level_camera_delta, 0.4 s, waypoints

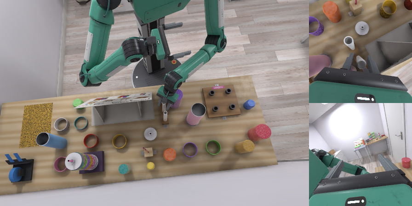R 88 623 482, 96 7 27, 25 24 -94, 110. L 8 1038 337, -24 90 -36, -84 -1 54, 43. Base. Camera 1975, -4 95 32, 100 4 0

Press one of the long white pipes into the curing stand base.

R500500500500500500500 L500500500500500500457 B500500500
